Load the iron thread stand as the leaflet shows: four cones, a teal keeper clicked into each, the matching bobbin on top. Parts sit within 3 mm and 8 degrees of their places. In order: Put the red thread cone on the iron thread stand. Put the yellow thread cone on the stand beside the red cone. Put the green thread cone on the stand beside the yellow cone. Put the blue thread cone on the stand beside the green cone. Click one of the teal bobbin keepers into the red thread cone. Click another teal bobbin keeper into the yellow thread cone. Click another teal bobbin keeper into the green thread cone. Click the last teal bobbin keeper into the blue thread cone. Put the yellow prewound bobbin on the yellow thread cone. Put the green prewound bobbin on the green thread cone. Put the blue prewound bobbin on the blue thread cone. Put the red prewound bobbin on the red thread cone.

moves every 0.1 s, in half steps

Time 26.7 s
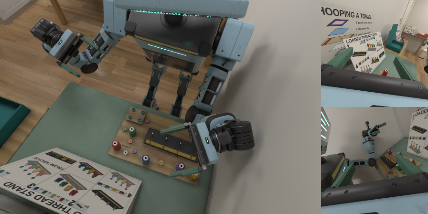C562 R443618356582511444445537425110e407683415 L511619276403512478479505598110e554675330

hold
L500498500
L495488503496502501500
L490474508492502500500e507490489
L484456515487504501500e512484482
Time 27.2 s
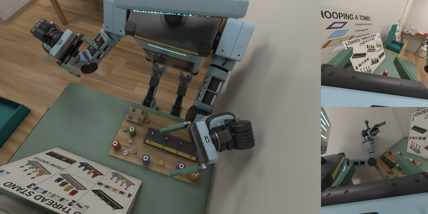C562 R443618356582511444445537425110e407683415 L510616277403512479480508598110e555674329

L479440520481506502500e514476475
L473428529477510503500e515468469
L467420537475512502500e520460466
L462412549473514502500e525452463
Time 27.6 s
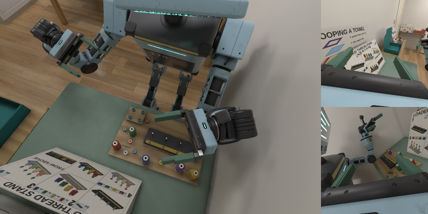C562 R443618356582511444445537425110e407683415 L504601283402507484486523596110e558667322

L459412560471516502500e527446461
L458416568469516501500e532440460
L456422574469518499500e538432461
L457430580472518498500e541426464
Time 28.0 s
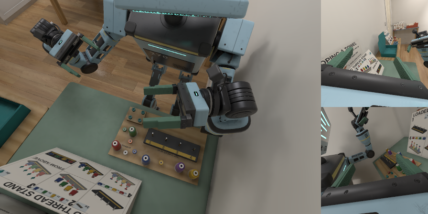C562 R443618356582511444445537425110e407683415 L495582297400504495497544590110e565654314

L459444581476518497500e545422467
L461456579479518495500e548420472
L465468570481516494500e550418479
R505500497 L502502500502502502500
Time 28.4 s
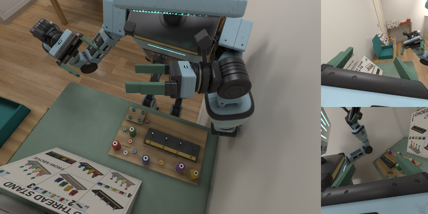C562 R442619356582511444445537425110e407683415 L489575307400506502505553585110e570644310

hold
hold
hold
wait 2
B499497501
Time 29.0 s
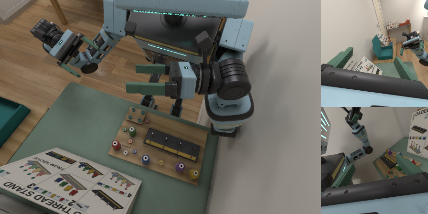C562 R443619356582511444445537425110e407683415 L489576308400505502505553585110e570645310

B498493502
B497490504
B495486506
B494482508
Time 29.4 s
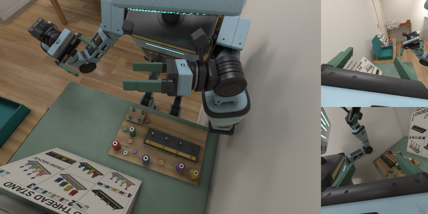C562 R440619357583511445445537425110e403683416 L487576310400505501504553585110e568645313

B493478509
B492475511
B491473512
B490470513
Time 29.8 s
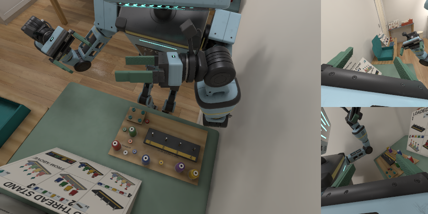C562 R434619361585511448448537423110e395683419 L482576315400505498501553585110e562645321

B490467514
B489465515
B488464516
B488463516
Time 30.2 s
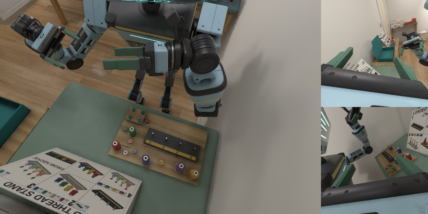C562 R424619366587511452451537421110e383683422 L475576322400505494497553585110e555645332

B488462516
B488461517
B488461517
B488462517
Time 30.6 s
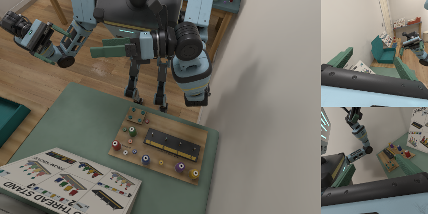C562 R413619372589511456455537418110e369683425 L466576330401505489493553585110e545645343

B488463516
B488464515
B489466515
B490467514
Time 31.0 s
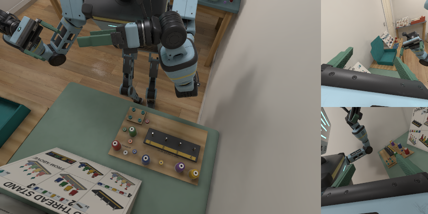C562 R403619376591511461459537416110e356683427 L457576337401505484489553584110e536645354

B490470513
L500500498 B491473512
B492476511
B493478509
